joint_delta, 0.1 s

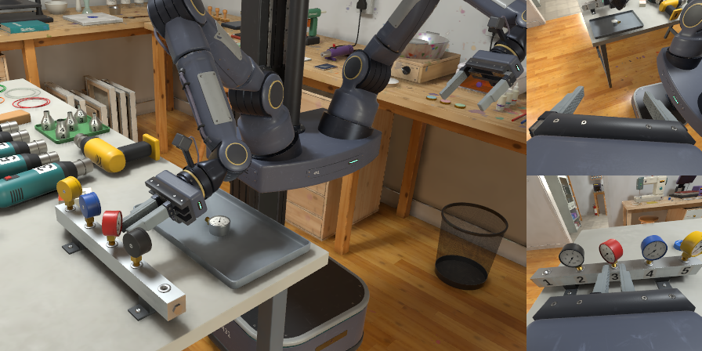R joints 69 31 33 110 44 -72 137, 348 -675 76, 9 -95 -29, -100 -10 0, 17. L joints -5 25 0 85 29 78 70, 463 65 215, -14 -74 -66, -96 27 -11, 110. Torso joints 409. Camera 1061 -972 545, -70 56 -44, 61 79 5

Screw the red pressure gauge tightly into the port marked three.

R624429515564310693564500 L500500500500500499500500
